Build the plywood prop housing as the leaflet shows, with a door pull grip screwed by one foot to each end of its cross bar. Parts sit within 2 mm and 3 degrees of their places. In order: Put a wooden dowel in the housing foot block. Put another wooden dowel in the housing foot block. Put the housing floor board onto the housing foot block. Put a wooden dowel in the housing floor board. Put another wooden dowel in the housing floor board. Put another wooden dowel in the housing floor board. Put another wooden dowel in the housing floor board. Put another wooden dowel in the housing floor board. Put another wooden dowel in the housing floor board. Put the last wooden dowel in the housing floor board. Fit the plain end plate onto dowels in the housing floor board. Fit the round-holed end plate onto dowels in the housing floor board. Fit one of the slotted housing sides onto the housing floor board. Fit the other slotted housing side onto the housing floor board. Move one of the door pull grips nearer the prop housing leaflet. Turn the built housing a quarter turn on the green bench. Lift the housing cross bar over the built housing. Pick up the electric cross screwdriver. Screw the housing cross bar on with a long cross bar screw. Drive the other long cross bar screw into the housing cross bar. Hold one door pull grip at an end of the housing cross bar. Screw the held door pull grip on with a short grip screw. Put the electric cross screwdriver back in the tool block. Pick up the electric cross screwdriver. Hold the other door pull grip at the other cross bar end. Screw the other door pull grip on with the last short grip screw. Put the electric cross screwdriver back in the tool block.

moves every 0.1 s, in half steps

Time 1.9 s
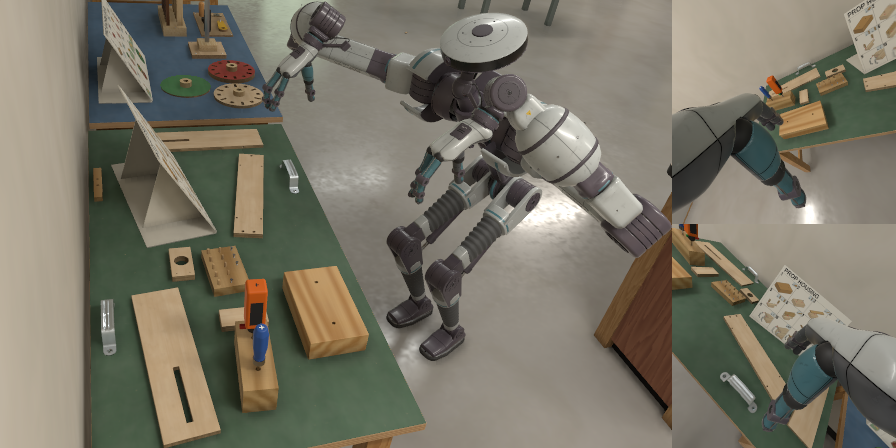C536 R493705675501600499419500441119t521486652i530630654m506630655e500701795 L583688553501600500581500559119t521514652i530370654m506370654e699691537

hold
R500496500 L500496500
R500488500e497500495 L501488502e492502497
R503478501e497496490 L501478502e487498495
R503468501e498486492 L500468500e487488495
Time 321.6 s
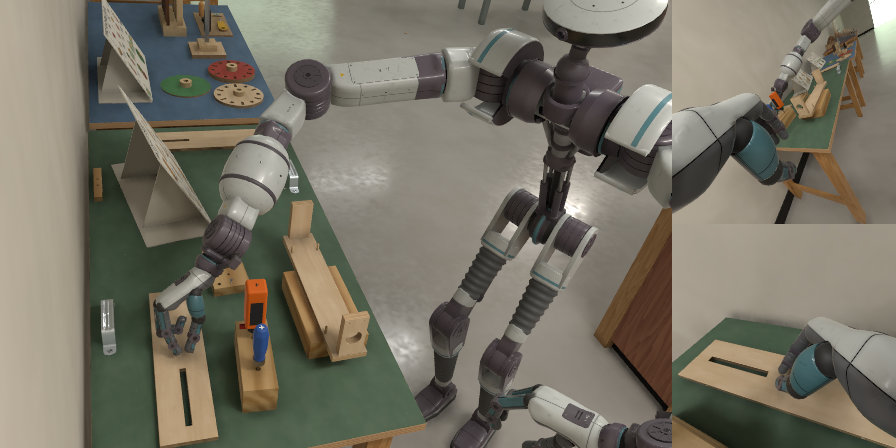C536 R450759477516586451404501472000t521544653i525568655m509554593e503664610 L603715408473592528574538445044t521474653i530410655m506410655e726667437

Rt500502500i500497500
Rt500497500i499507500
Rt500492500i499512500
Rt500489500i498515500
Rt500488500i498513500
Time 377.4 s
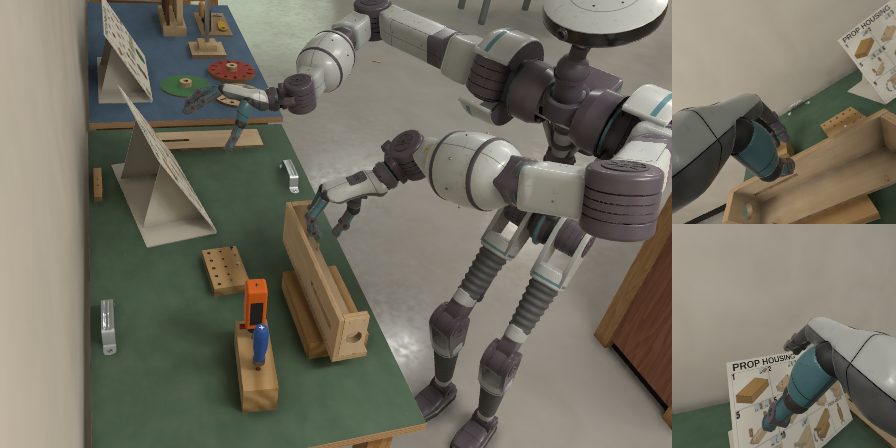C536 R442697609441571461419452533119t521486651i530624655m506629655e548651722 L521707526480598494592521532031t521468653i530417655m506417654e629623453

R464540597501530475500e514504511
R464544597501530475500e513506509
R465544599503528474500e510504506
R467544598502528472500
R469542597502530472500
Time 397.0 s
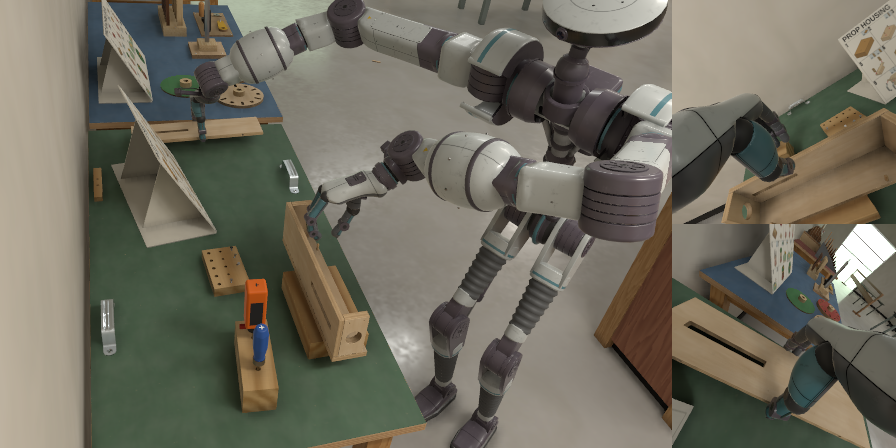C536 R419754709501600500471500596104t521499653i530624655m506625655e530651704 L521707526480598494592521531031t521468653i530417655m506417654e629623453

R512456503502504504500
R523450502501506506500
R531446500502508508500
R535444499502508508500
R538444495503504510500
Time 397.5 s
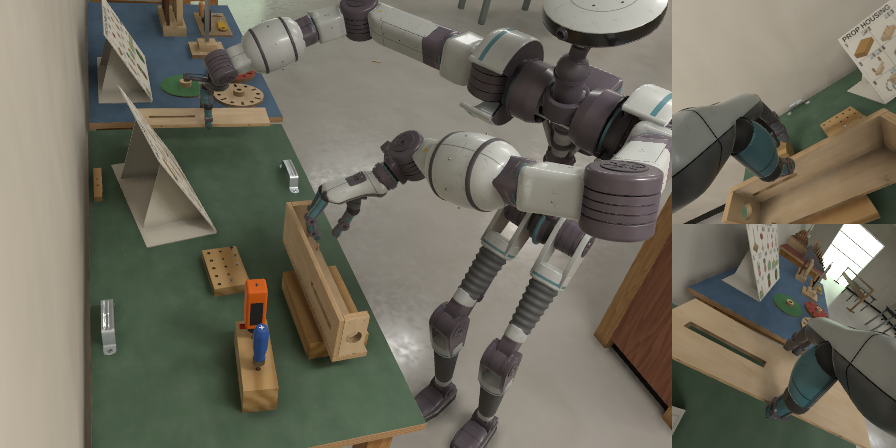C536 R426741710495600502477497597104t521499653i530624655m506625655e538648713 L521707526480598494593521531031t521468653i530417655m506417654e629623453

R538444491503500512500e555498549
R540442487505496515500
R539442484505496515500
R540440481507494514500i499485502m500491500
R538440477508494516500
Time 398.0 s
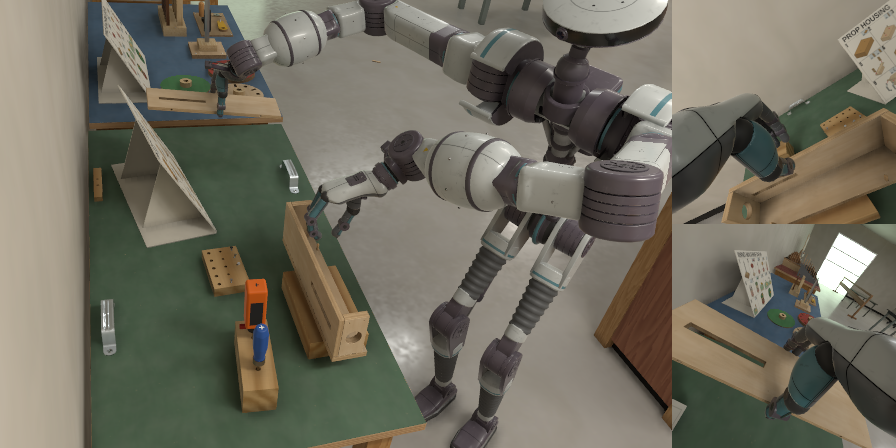C536 R434728707482598506475489596104t521499653i530624655m506624655e552647725 L521707526480598494593521531031t521468653i530417655m506417654e629623453

R537438471509492518500
R535440466510490520500e544500528
R532440460511490519500e537502522
R531442458512490521500e534502519
R530442457512488521500
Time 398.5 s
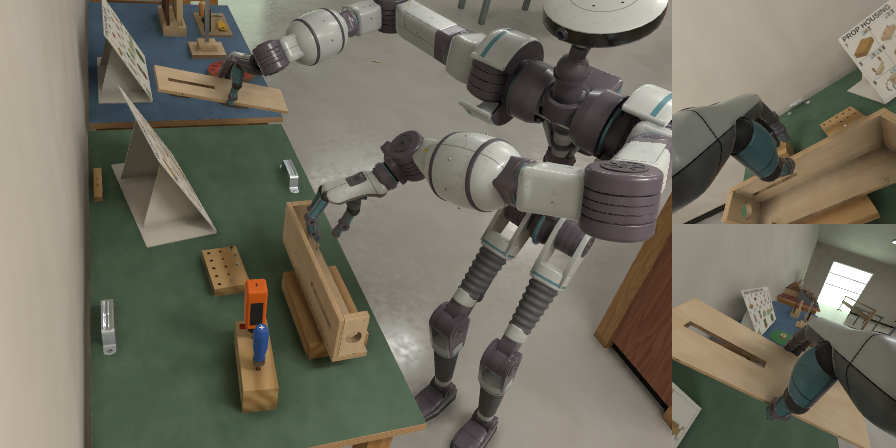C536 R443711697462591514470473592104t521499653i530623655m506624654e563646731 L521708526480598494593521532031t521468653i530417655m506417654e629623453

R528444453512486521500
R527446449514486520500
R526450448515486522500
R522452445513486523500
R521454443513484523500 L500496500502500499500t500501500i500498500m500498500
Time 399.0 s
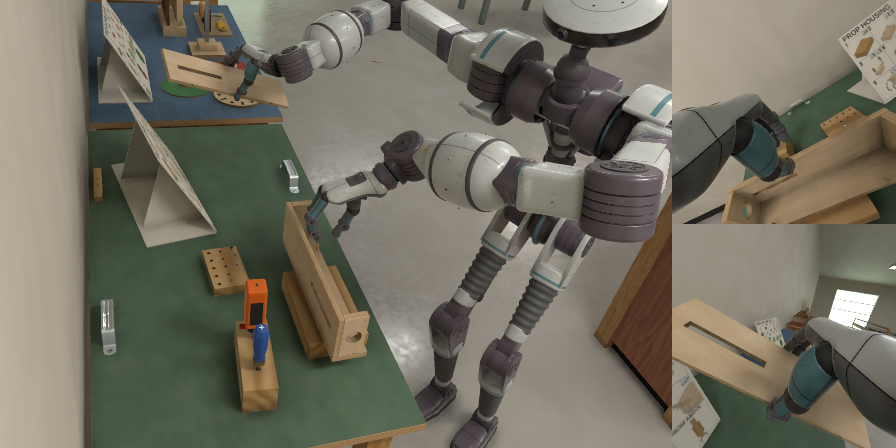C536 R449697684443580518466456583104t521499653i529623655m506624654e567644734 L521708526480598494593521532031t521468653i530417655m506417654e629623453

R521456441516484524500 L502476499507498501500t500503500i500496500m500496500
R520458439516484524500e495498498 L502454499513496505500
R520460435516482524500e491500495 L503436496519494507500
R519462433517482525500 L501426497523494507500e538480482
R521468432518482524500 L501424497525494506500e538484482
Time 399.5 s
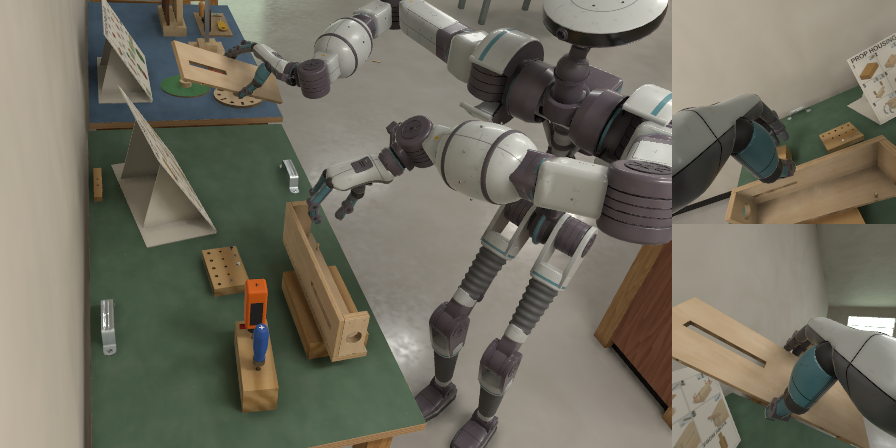C536 R453686668424563519465437570104t521499653i529623655m506624654e565643733 L521693526476597507590520538037t521471653i530413655m506413654e635621450

R517468430517480525500 L500420500525494506500e538486482
R517474430517480525500 L502424499525492506500e534492484
R519474429517480525500 L502422499523492507500e533486486
R521480428518480524500 L502424499523494507500e532490487
R521482428519478526500 L502424499525494506500e532490487
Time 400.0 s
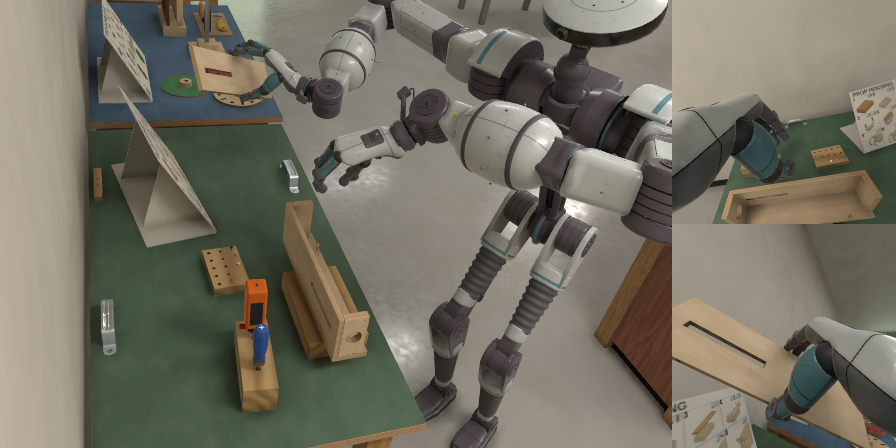C536 R458678649410542512470420552104t521498653i529623655m506624654e558642729 L521673527470592526586515548038t521471653i530413655m506413654e644617446

R520486426519478526500 L501424497525494506500e530494488
R520488426517478525500 L502424499523494507500e528494489
R522490425517478525500 L500428500521494507500e522490494
R523496427518478524500 L500442500520494506500e517496494
R524498426518478524500 L500456500515496504500e513496496
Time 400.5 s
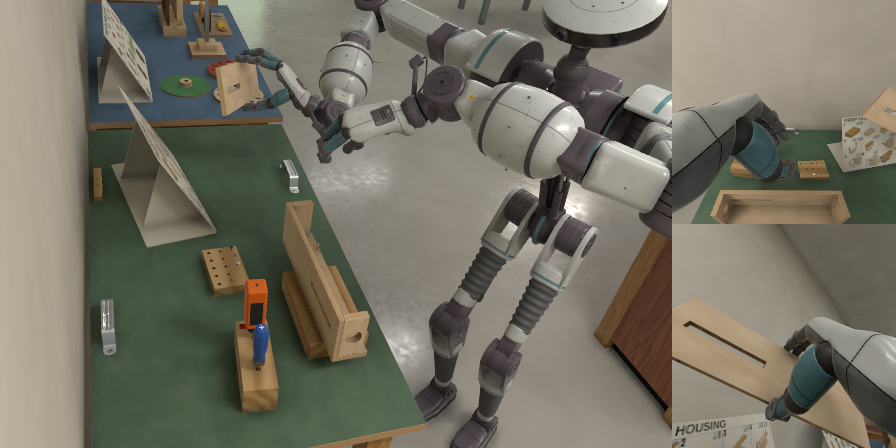C536 R463675631402521500480409535104t521498653i529623655m506624654e549643723 L521656527464584540583510555038t521471653i530413655m506413654e650615444

R526500425518478523500 L502472499510498502500
R528504424518476523500 L500486500505498502500
R528508424518476524500 L500494500
R531510421517476525500 L500498500
R534512419516476524500
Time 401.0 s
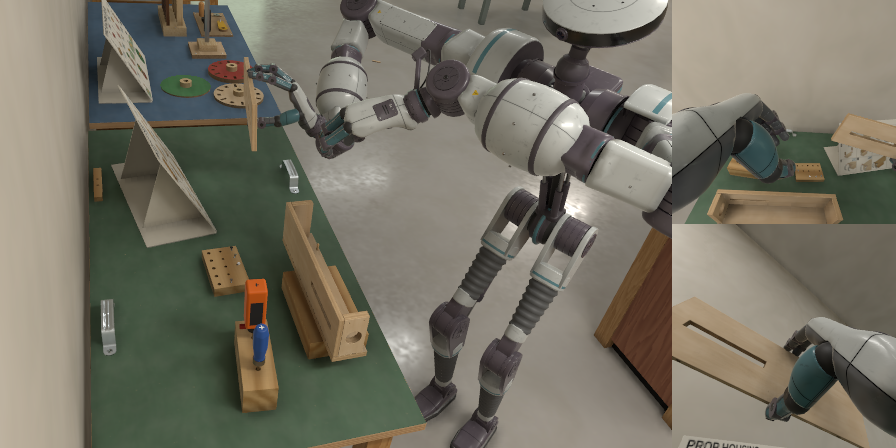C536 R472676608402500480497401516104t521498653i530623655m506623654e540647715 L520652527462582543582508556038t521471653i530413655m506413654e652615443

R538516417515474522500
R542518416517474521500
R547520413517474521500
R549520412513476518500
R549522412511478514500
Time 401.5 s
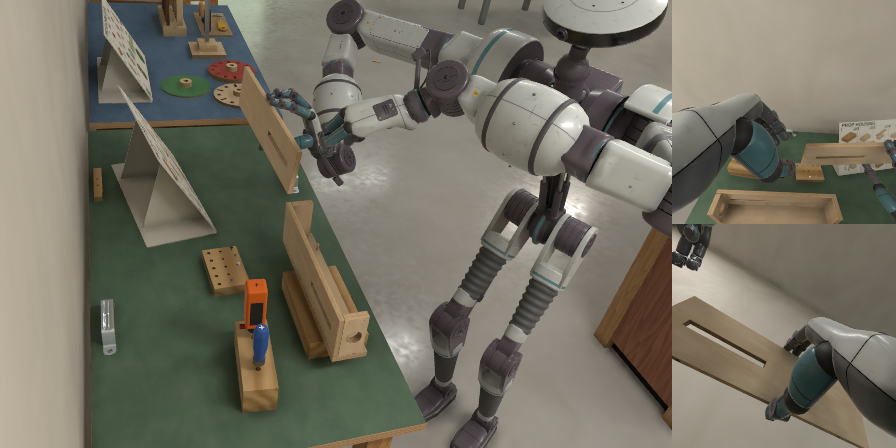C536 R484680585410487459513401505104t521498653i530623655m506623654e530653705 L520652527462582543582509556038t521471653i530413655m506413654e652615443

R551520411510480511500
R551518411504482505500e459528442
R552516410502486499500
R554514410501488497500
R553516412502490495500 L500502500
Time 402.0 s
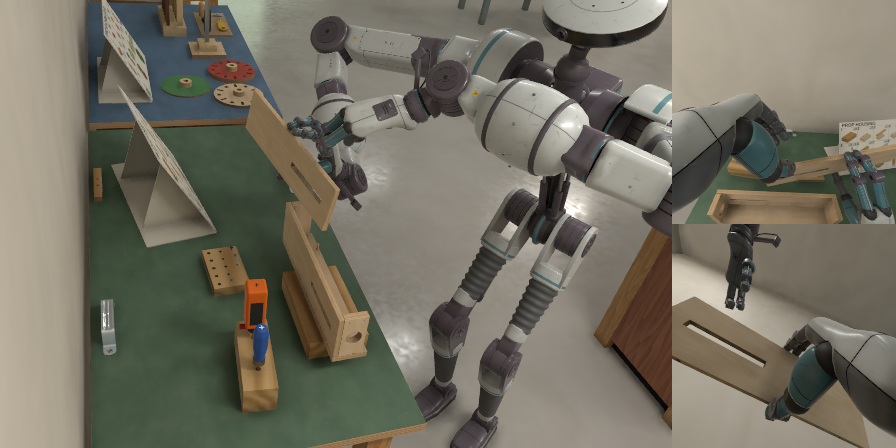C536 R499685562416486447514401503104t521498653i530623655m506623654e520662689 L520652527462582543582508556038t521471653i530413655m506413654e651615443

R547510422500490496500 L495514507
R539506433500490496500e472522438 L487528515
R528504451 L484538521
R519502466499494498500 L482540522
R511502481 L482538522
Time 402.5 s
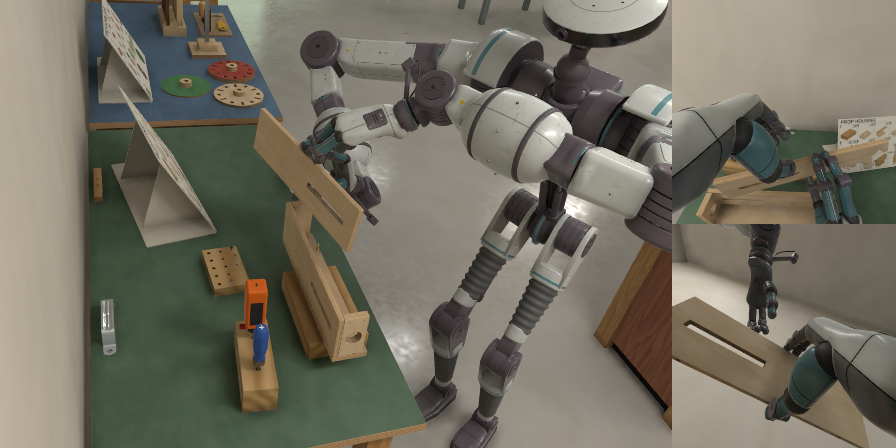C536 R506687548419489443511401504104t521498653i530623655m506623654e513668675 L517659531462582543582508556038t521471653i530413655m506413654e646619445

R506500490 L484534519e475518508
R504498494 L489524514e483508506
R503498496500498500500 L494518510
L496510506
L499504503
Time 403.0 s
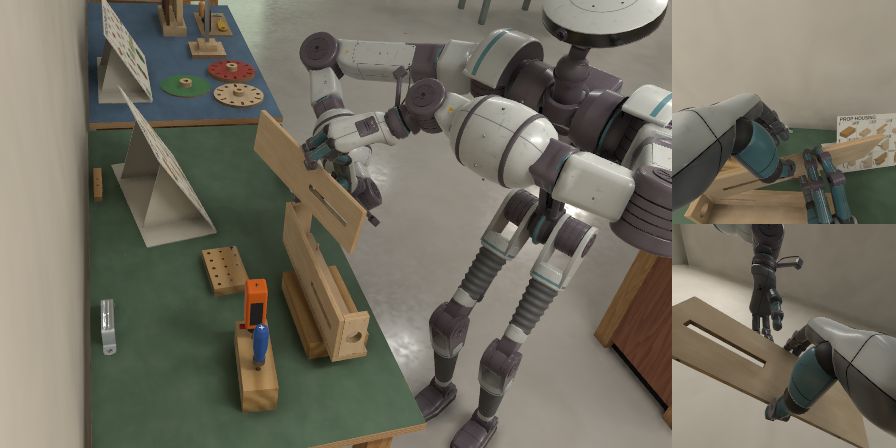C536 R507687547420489441511401504104t521498653i530623655m506623654e513669674 L514665534462582543582508556038t521471653i530413655m506413654e642622446

hold
hold
L500500500
hold
hold
Rt500525501m501493500
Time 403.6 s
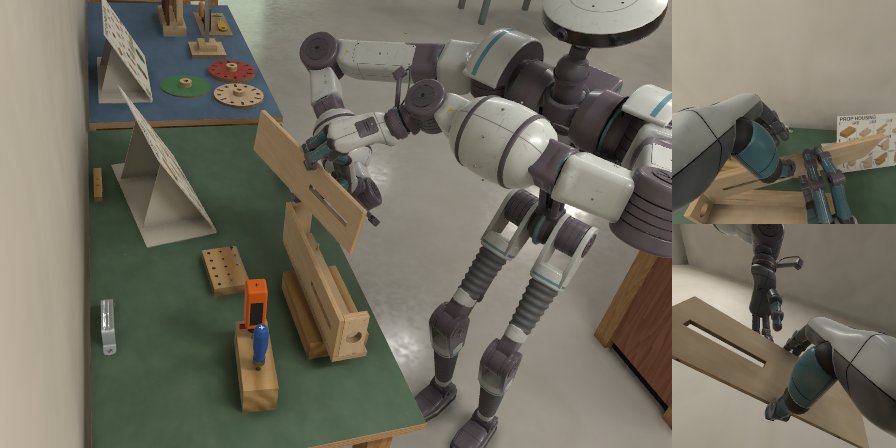C536 R507687547420489441511401504104t521498653i530623655m506623654e513669674 L514666534462582543582508556038t521471653i530413655m506413654e641622446

L499500503
L494510512
L489524523498500501500
R500500500 L483534530
L481534529e466516516
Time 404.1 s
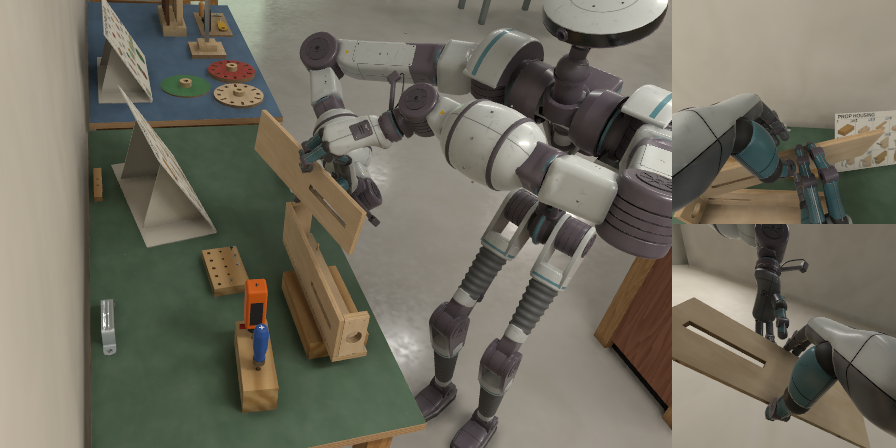C536 R507687547420489441511401504104t521498653i530623655m506623654e513669674 L512670538462582543582509556038t521471653i530413655m506413654e637625448

L483534524e471516514
L486530518e477516511
L491524513t501501500
L494514510
L496508506t502501500
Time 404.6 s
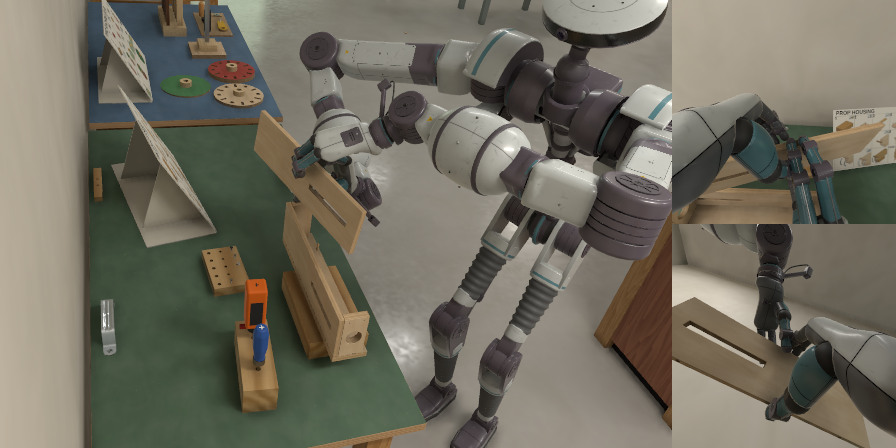C536 R507687547420489441511401505104t521498653i529622655m506623654e513669674 L509676542462582543582509556037t520470653i530413655m506413654e632628450

L497506504498498501500t503502501
L499504503
hold
Lt503501500
Lt502496500i500505500m500503500
Lt501494500i500507500m500505500
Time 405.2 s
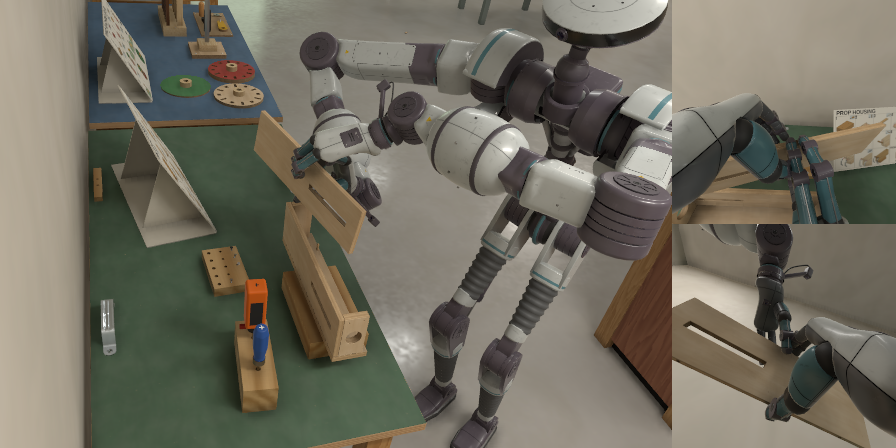C536 R507687547420489441511401505104t521498653i529622655m506623654e513669674 L509677542461582542582510556036t520471653i530415655m506414654e631628451

Lt501495500m500505500
Lt501495500i500507500m500505500
Lt502495500i500507500m500505500
Li500507500m500505500
Lt502495500i500507500m500505500
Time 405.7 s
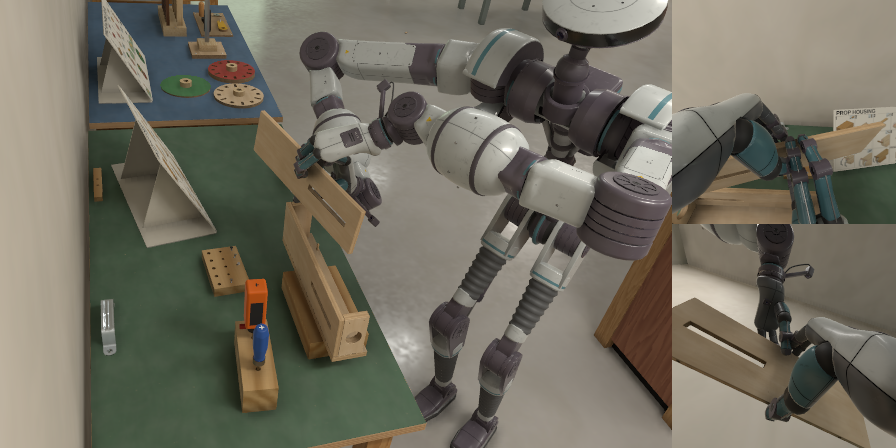C536 R507687547420489441510401505104t521498653i529622655m506623654e513669674 L509677543461582542582510556022t520466654i530425655m506422654e631628451

Lt502494500i500507500m500505500
Lt502494500i500502499m500505500
Lt502493500m500505500
Lt502493500m500505500
Lt502492500m500500499
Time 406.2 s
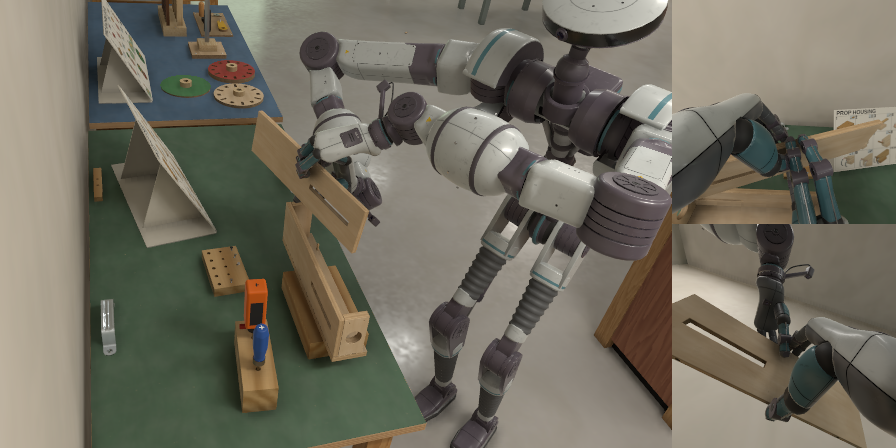C536 R507687547420489441510401505104t521498653i529622655m506623654e513669674 L508677542461582542582510556013t520461654i530427655m506428655e631629451

Lt502492499m500499499
Lt502492499
Lt502492499
Lt502497499
Lt503486495i500509497m500505498
Lt504474490i499517494m501509497
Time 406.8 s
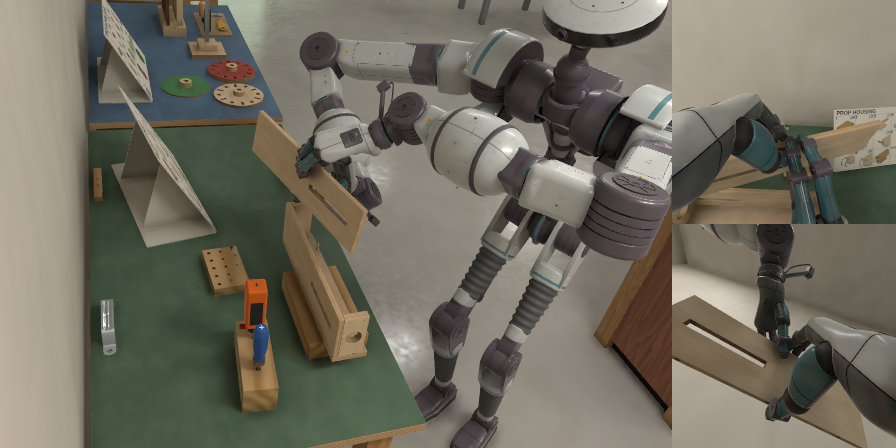C536 R507687547420489441510401505104t521498653i529622655m506623654e513669674 L509677543461582542582510556010t520456654i530426655m506426654e631629451

Lt506465485i499523490m501512495
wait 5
Rt501513501i500493501m500496500
Rt500499500i500499500m500499500
Ri500501500m500501500
hold
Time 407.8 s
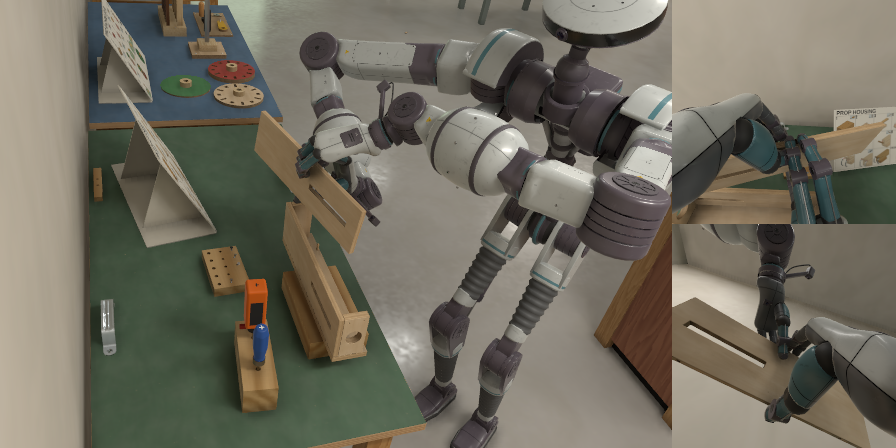C536 R507687547420489441510401505107t521495653i529623655m506624654e513669674 L509677543461582542582510557006t519454653i529428654m506427654e631629451

Rt500501500i500501500m500502500
Rt500500501i501501500m500502500
Rt500496500i501505499m500505500
Rt500491498i502506498m500505500
Rt501491498i502506498
Rt501494499i502504499
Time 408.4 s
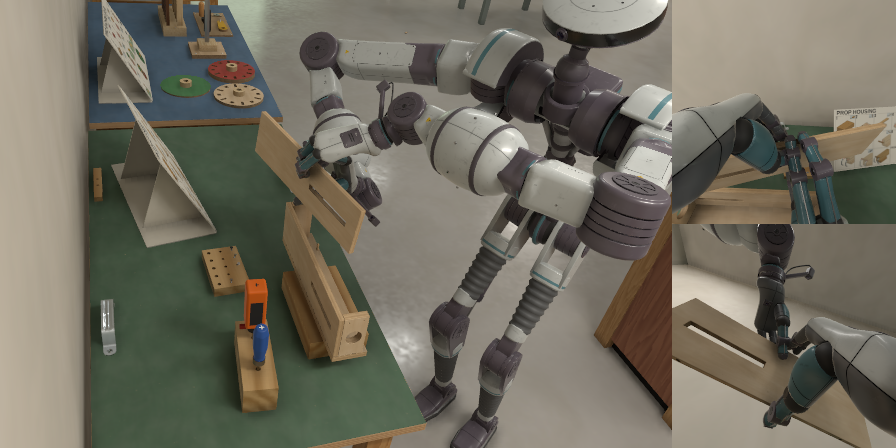C536 R507687547420489441511401505119t521488652i529628654m506630654e513669674 L509677543461582542582510557006t519454653i529428654m506427654e631629451

hold
Ri502505498
Lt506470487i500520492
Rt500501500 Lt505476491i500516494m500508496
L499498489503496501500t505477491i500515494
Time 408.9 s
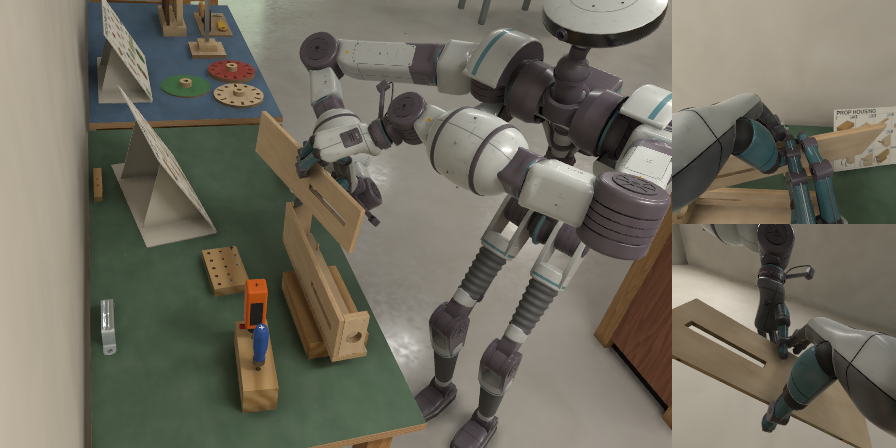C536 R507687547420489441511401505119t522486652i530632652m506630654e513669674 L508677543461582542582510557006t520454653i530428654m506427654e631629451

Ri501500500 L497500470510490502500
Ri500499500 L498500445514482502500
Ri499498501 L501502424521476503500e543530470
R512502507i499498501 L519494415524476504500e562528463
R531504523 L548486415521478503500e583522456
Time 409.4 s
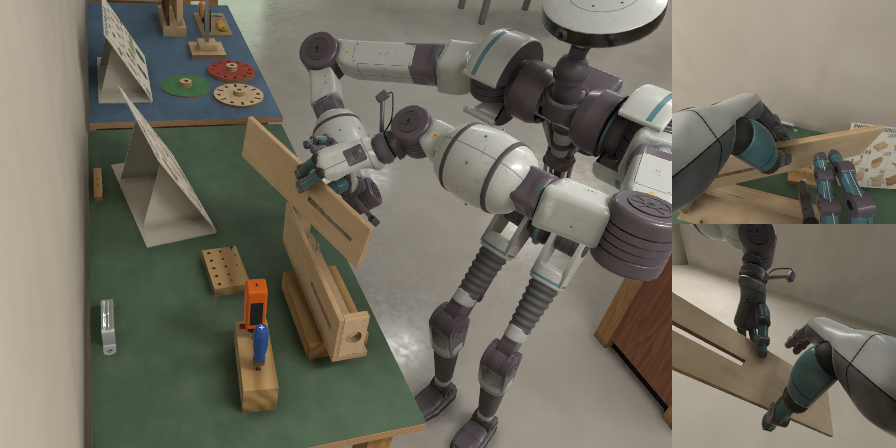C536 R508687547420489441511401504119t522486652i530631653m506630654e513669674 L509677528453575546572502569006t520454653i531428654m506427654e640635445

R544496532500504500500 L571470422515484504500e598506455
R547480533499512498500 L580460426510492502500e608494457
R520454519497520499500 L579448429t505473490i499517493m500509496e611478464
R477432498498522501500 L576448428502504499500t506470488i499520492m500510496e614474470
R443414483498524501500 L573448425499506498500t506467486i498522491m501512495e613470477
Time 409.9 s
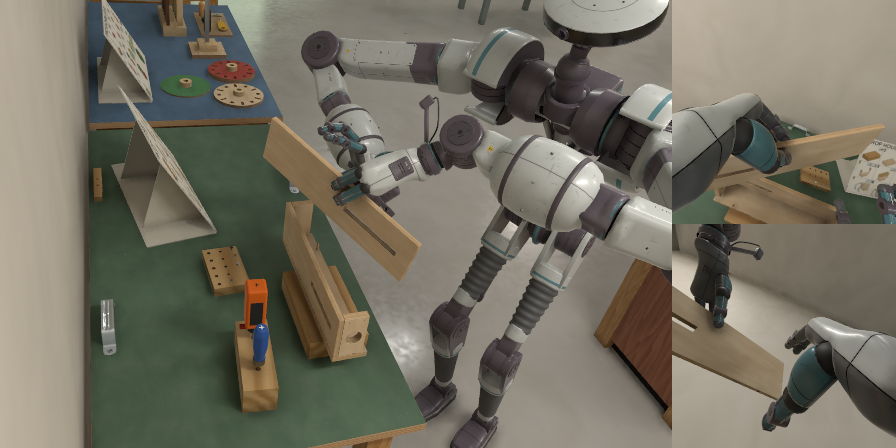C536 R515681553415489449510401504119t522486652i530630653m506630654e514668676 L526668511448571548567498575006t520454653i531428654m506427654e667633435

R432410484498522501500 L571450426497508499500e614470483
R433404490498522501500 L571444426496510500500e615470489
R436404500498524501500 L576446428495514498500e615478494
R439404503500528500500 L580450431492516497500e612486497
R442404504500532500500 L583458433490520498500e608492504
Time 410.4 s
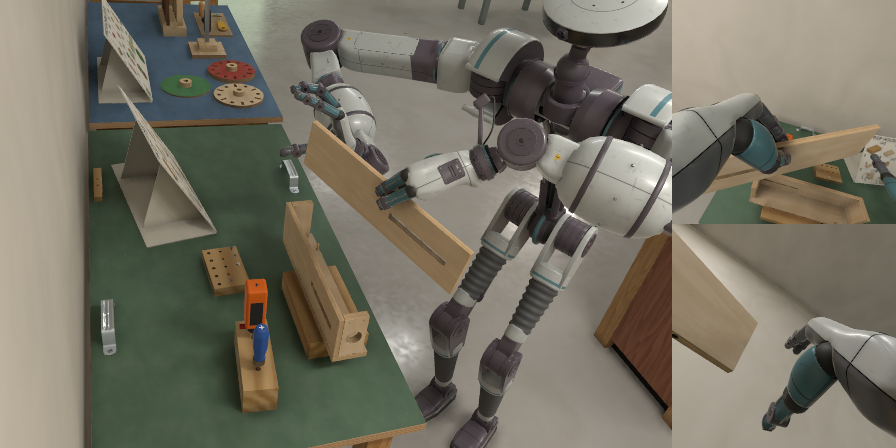C536 R495655551405489470511401502119t522486652i530630653m506630654e512660675 L547655490454573550574500568006t519454653i527428654m506428654e696627432

R445404491500534500500 L586468443486524498500e605498507
R448408474500534500500 L586482461483528497500e594498510
R455426462502530499500 L575500480485526496500
R468446462502522499500 L553506495488522497500
R481468474501512502500 L537508502491516495500
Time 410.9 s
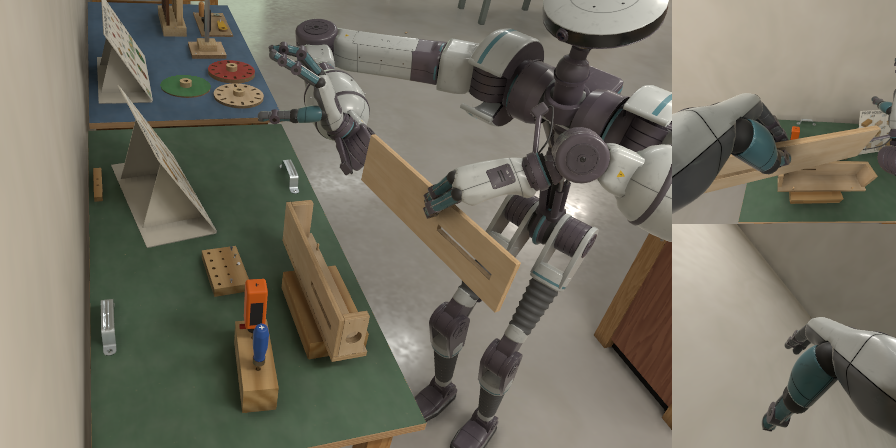C536 R483635546401489496511401498119t522486652i530630653m506630654e506656661 L567652481466581548586506551006t519454653i527428654m506428654e717628434

R490488489 L536520510492514493500
L543536519493514490500
L547552537493516486500
R503498501500500500500 L533562555493516486500e496504497
L507566570495512489500e463502493
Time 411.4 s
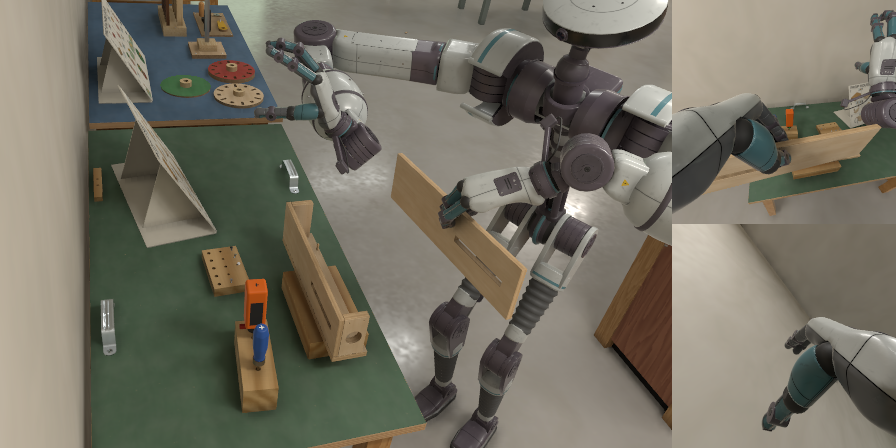C536 R482633545401489498511401497119t522486652i530630653m506630654e506655659 L577663489480586546592501539006t519454653i527428654m506428654e721631435

L480564578497510493500e441498488
L463568580499508494500
R498498501 L454562575
L452568572501502497500
L451566568e403522493
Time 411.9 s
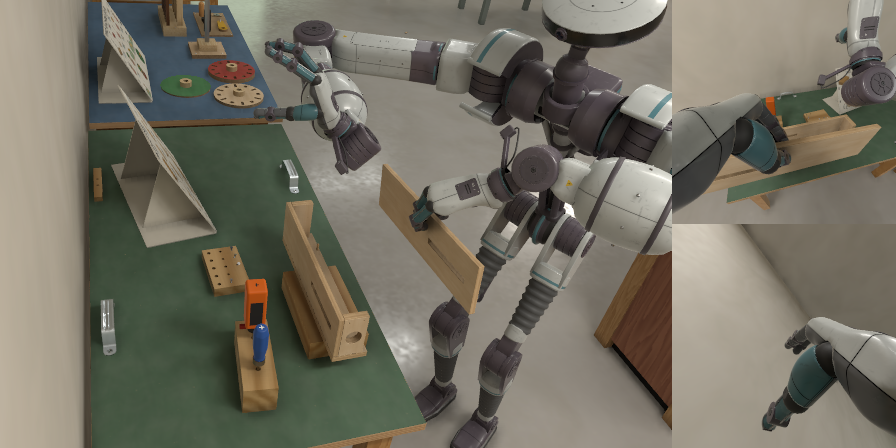C536 R482633545401489498511401497119t522486652i530630653m506630654e505655659 L569680508486588546594497533006t519454653i527428654m506428654e701633432

L448566563500502500500e405526497
L442570559503502501500e405534501
L437570553504502503500e406544507
L431570546506500504500e413554508
L425564538507500505500e419560512
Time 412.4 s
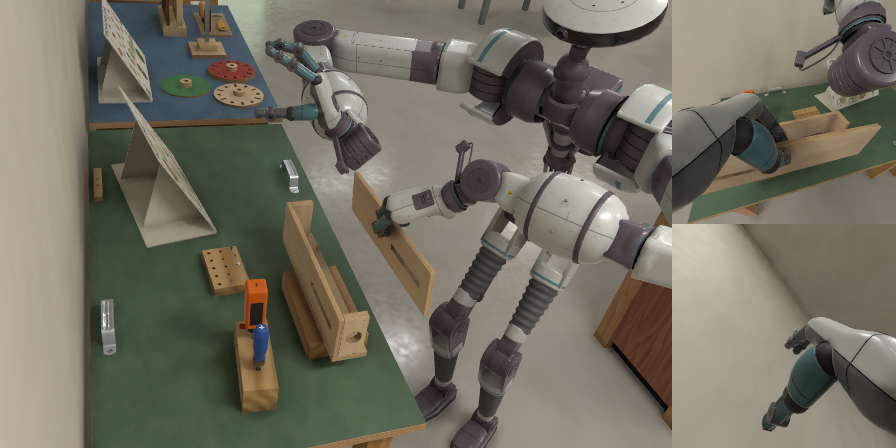C536 R482633545401489498511401497119t522486652i530630653m506630654e506655659 L554698523487587548595497531006t519454653i527428654m506428654e677642432

L422564526511500508500e433566512
L420562509514500511500e451570513
L435560498514500511500e470566512
L455554490i502523490m500511495e483552510
L475542490e492536506
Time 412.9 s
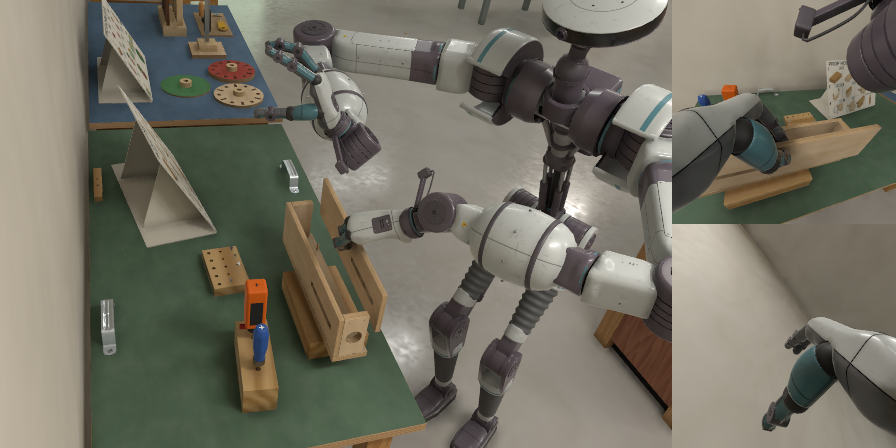C536 R482633545401489498511401497119t522486652i530630653m506630654e506655659 L536714527483581556595500530006t519454653i529428654m506428654e664657436

L488530493501498502500e495524503
L494516496i497520491e498514501
L496508497e501508502
Le501504502
hold
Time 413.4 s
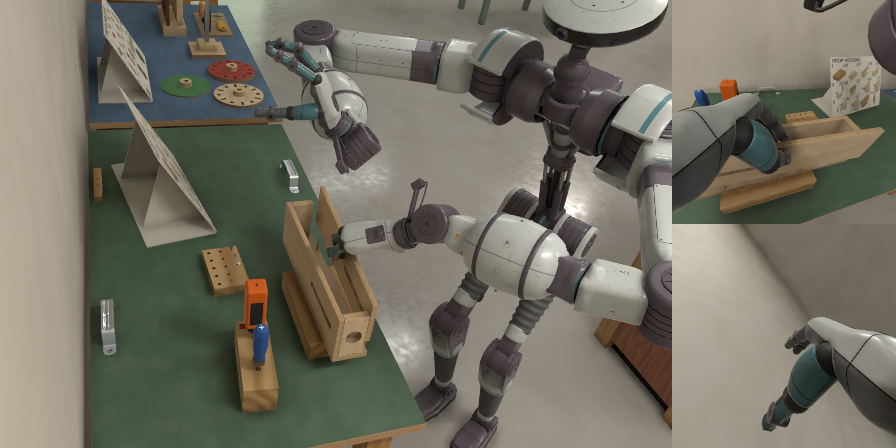C536 R482633545401489498511401497119t522486652i530630653m506630654e506655659 L534719526482581556595500531006t519454653i530429654m506428654e663661436

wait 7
Lt508467486
hold
hold
hold
hold
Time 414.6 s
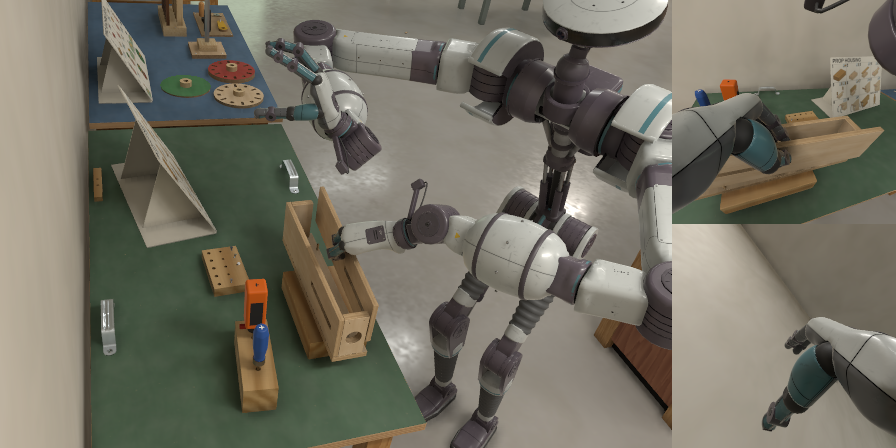C536 R482633545401489498511401497119t522486652i530630653m506630654e506655659 L534719526482581556595500531006t519454653i530429654m506428654e663661436

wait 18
L496500502500496500500
L494502505497494499500
L491502509497494499500
L490502507496494500500
L494506505
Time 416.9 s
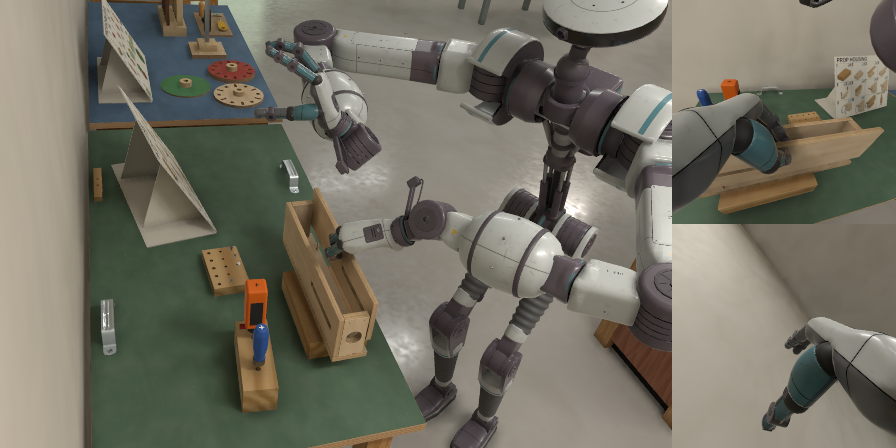C536 R482633545401489498511401497119t522486652i530630653m506630654e506655659 L532720527480582554594500535006t520454653i530429654m506428654e660663437

L496508502t509468486i499521490m500512494
L500506500
hold
hold
L499498498
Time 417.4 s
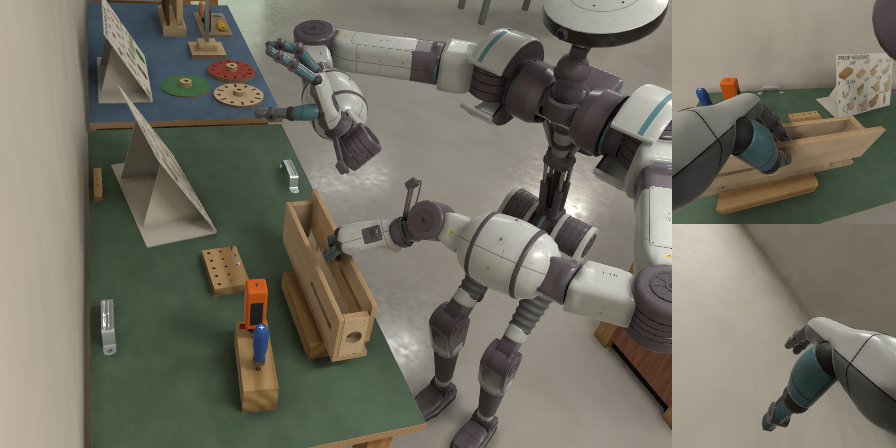C536 R482633545401489498511401497119t522486652i530630653m506630654e506655659 L532721527480582553594501535006t520454653i531429654m505428654e660665438

hold
hold
hold
hold
hold
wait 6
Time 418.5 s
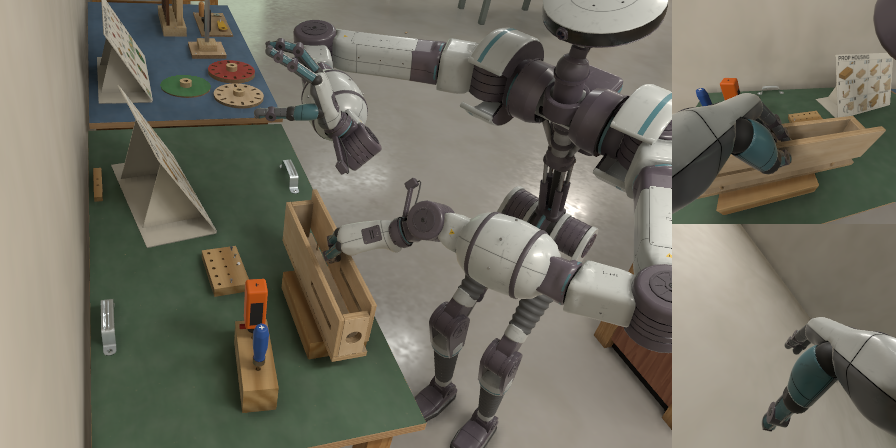C536 R482633545401489498511401497119t522486652i530630653m506630654e506655659 L532721527480582553594501535006t520454653i531429654m505428654e660665438

hold
hold
hold
hold
hold
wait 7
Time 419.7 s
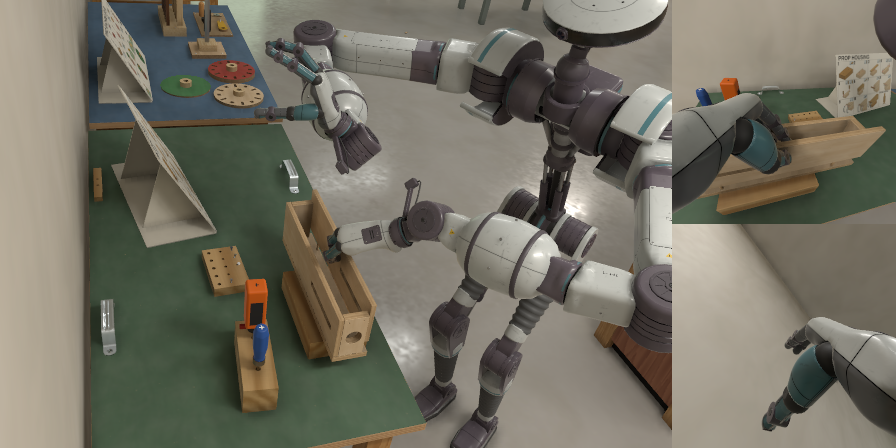C536 R482633545401489498511401497119t522486652i530630653m506630654e506655659 L532721527480582553594501535006t520454653i531429654m505428654e660665438

hold
hold
hold
hold
hold
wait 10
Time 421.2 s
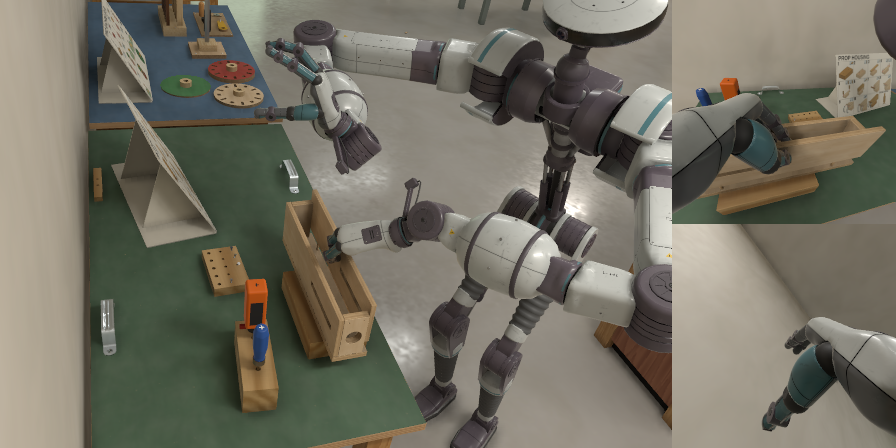C536 R482633545401489498511401497119t522486652i530630653m506630654e506655659 L532721527480582553594501535006t520454653i531429654m505428654e660665438

hold
Li498522490m502513493
hold
hold
hold
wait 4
